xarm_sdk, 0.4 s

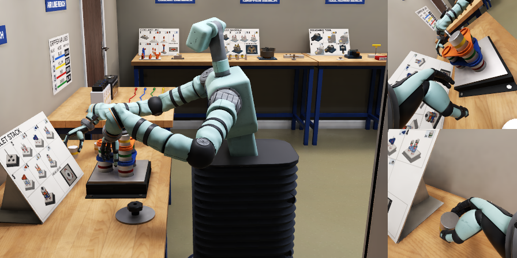R 699 -30 74, -2 57 -82, 100 5 1, 34, tips 12 16 104, 18 62 105, 3 63 105. L 479 333 162, 0 0 -100, -55 84 0, 58, tips 12 -4 105, 18 -74 105, 3 -74 105. Base. Camera 225 1801 707, -2 -96 -28, -100 2 0
right.set_servo_cartesian([699.3, -29.6, 74.3, 179.5, -34.7, 92.9])
right.set_gripper_position(355)
right.move_thumb(12.3, 16.4, 104.2)
right.move_index(17.7, 62.2, 105.3)
right.move_middle(3.0, 63.1, 104.7)
left.set_servo_cartesian([478.8, 333.4, 161.5, 179.9, -0.1, -146.9])
left.set_gripper_position(608)
left.move_thumb(12.4, -4.1, 104.6)
left.move_index(17.8, -74.4, 105.3)
left.move_middle(3.4, -74.4, 105.4)
base.move(0.0, 0.0, 0.0)

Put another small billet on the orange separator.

right.set_servo_cartesian([651.1, 29.3, 133.4, 179.8, -35.1, 106.6])
right.set_gripper_position(197)
right.move_thumb(13.6, 30.6, 101.3)
right.move_index(17.8, 51.2, 103.2)
right.move_middle(3.2, 58.2, 103.6)
left.set_servo_cartesian([478.7, 333.7, 161.5, 179.9, -0.1, -146.9])
left.set_gripper_position(611)
left.move_thumb(12.5, -3.8, 104.6)
left.move_index(17.8, -74.8, 105.2)
left.move_middle(3.4, -74.6, 105.4)
base.move(0.0, -0.1, 0.0)
